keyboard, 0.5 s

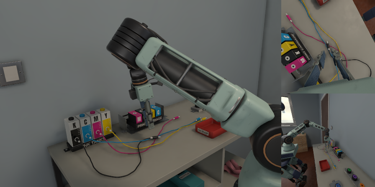R 12 410 882, 15 99 6, 33 0 -94, 25. Base. Camera 496, -2 30 95, 100 6 0

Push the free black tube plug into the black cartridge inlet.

> d14 f10 w3 e6
